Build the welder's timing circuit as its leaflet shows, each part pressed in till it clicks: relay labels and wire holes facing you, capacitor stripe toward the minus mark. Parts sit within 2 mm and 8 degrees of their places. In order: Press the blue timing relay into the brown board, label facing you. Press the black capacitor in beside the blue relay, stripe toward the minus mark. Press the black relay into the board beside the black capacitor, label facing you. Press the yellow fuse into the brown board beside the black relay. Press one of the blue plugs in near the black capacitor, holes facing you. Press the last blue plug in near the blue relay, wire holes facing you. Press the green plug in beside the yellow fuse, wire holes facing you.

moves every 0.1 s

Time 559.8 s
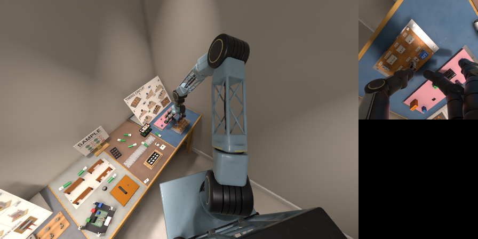C550 R497711430492600501401492488019t500479675i530595677m500521677r470598675e546551373

R455495506498534499500i500517491m500502500r500516490
R449499507498539499500t500498500i500520487r500520487
R450501507499538499500i500516489r500516488
R461504505500530500500t500499501i500513490r500511491
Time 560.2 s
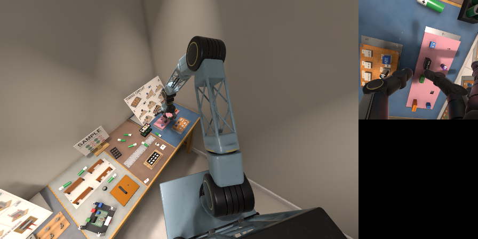C550 R476710433493600503410493544024t500476675i530617663m500522678r470620662e525551372

R475507503500520500500r500505495
R489510502500510500500i500506495r500505496
R496510500
R500507500
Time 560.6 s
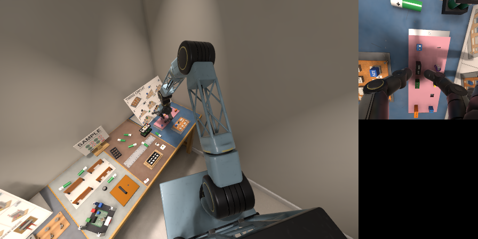C550 R471713434494600504417493555024t500475676i530624657m500523678r470621660e517554372

Rr500504496
hold
Rr500503497
R500501500r500503497
R499506500500501500500
